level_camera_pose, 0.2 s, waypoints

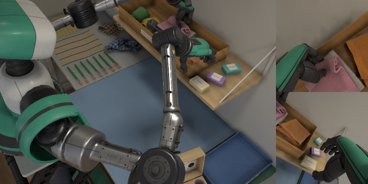R 191 589 652, 18 98 11, 81 -21 55, 61, tips 15 9 124, 21 85 125, 4 85 125, -13 86 121, -28 88 109. L 194 656 965, -6 100 -3, -83 -7 -56, 8, tips 12 -38 123, 21 -59 125, 5 -62 125, -12 -57 122, -27 -58 109. Base. Camera 1092, 1 75 67, 100 -1 0
R548647413518598511581479555061t500500500i500500500m500500500r500500500l500500500 L548664491494600497417493444008t500500500i500500500m500500500r500500500l500500500 B500500500

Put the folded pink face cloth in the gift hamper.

R548647413518598511581479555062t500501500i499500500m501500500r500499500 L549665492494600497417494444000t506480492i499510497m500506498r500501500
